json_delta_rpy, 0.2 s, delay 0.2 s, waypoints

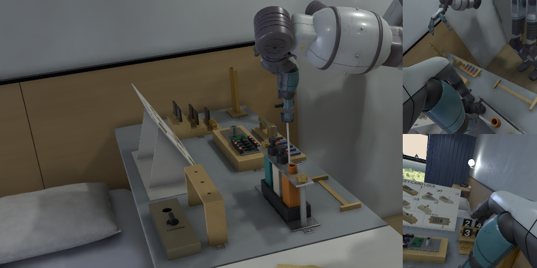R 612 -135 273, 37 40 -84, 92 0 40, 119, tips 21 -14 152, 30 130 154, 6 130 154. L 642 597 307, 0 -1 -100, 13 99 -1, 14, tips 22 -34 153, 23 -80 155, 9 -55 79. Camera 758 1831 737, 8 -93 -36, -99 -5 -10

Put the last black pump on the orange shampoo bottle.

{"right": {"position": {"x": 0.1, "y": -0.3, "z": -0.1}, "rotation": {"roll": -0.1, "pitch": -0.2, "yaw": -0.3}, "thumb": {"thumb_x": -0.1, "thumb_y": 0.2, "thumb_z": 0.1}, "index": {"index_x": 0.1, "index_y": -0.1, "index_z": 0.0}, "middle": {"middle_x": 0.0, "middle_y": -0.1, "middle_z": 0.0}}, "left": {"position": {"x": -4.3, "y": -4.2, "z": -2.4}, "rotation": {"roll": -0.2, "pitch": 0.0, "yaw": 0.3}, "grip": 0.00, "thumb": {"thumb_x": 0.7, "thumb_y": -12.5, "thumb_z": -3.0}, "index": {"index_x": 1.1, "index_y": 11.4, "index_z": -2.8}, "middle": {"middle_x": 0.0, "middle_y": 0.0, "middle_z": -0.1}}}
